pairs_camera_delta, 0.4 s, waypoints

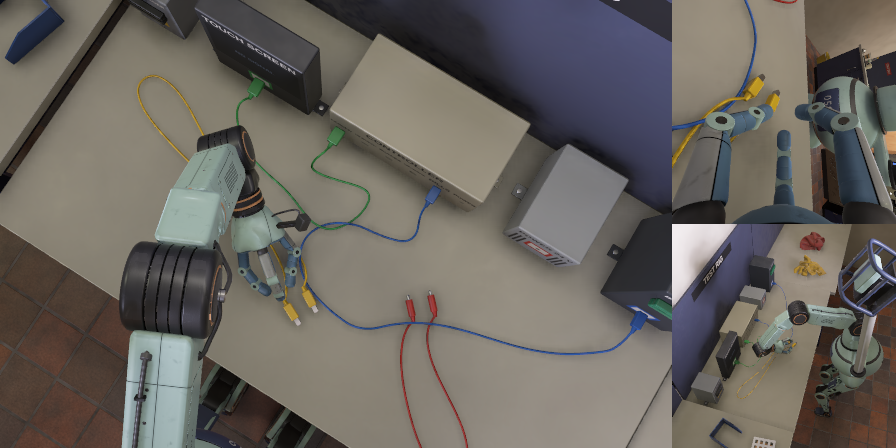R -100 109 1122, 29 88 37, -74 45 -50, 31, tips 0 -23 147, 20 12 147, -21 12 146. Base. Camera 1184, 0 -11 -99

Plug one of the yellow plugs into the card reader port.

position x=+12 y=+42 z=+35 rotation rx=-0.2 ry=-0.6 rz=-5.7 grip=-1 thumb thumb_x=+0 thumb_y=+0 thumb_z=+0 index index_x=+0 index_y=+0 index_z=+0 middle middle_x=+0 middle_y=+0 middle_z=+0 | base forward=+0 left=+0 turn_left=+0.0
